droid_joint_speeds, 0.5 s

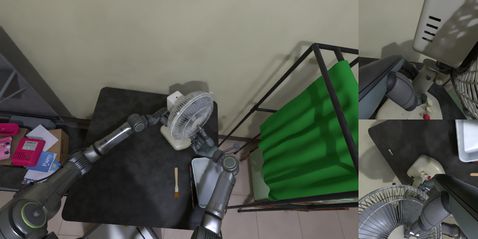R joints 57 -11 38 64 -69 102, 747 246 222, 1 98 22, 0 22 -98, 109, tips 17 -6 149, 28 122 149, 8 120 149, -12 49 71, -26 49 64. L joints 14 28 86 46 -35 52, 750 371 115, 51 -71 -49, -81 -58 0, 35, tips 18 -28 148, 29 -79 149, 8 -83 149, -12 -51 67, -26 -50 61. Torso joints 733. Camera 347 78 1097, 38 27 -88, 75 -65 12

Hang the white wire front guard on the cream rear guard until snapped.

[-0.01, 0.00, 0.21, -0.07, -0.10, 0.19, 0.18, 0.000, 0.000, 0.000, 0.000, 0.000, 0.000, 0.000, 0.000, 0.000, 0.000, 0.000, 0.000, 0.000, 0.000, 0.000, 0.02, 0.07, 0.14, -0.08, -0.12, 0.19, 0.82, 0.000, 0.000, 0.000, 0.000, 0.000, 0.000, 0.000, 0.000, 0.000, 0.000, 0.000, 0.000, 0.000, 0.000, 0.000, -0.063]
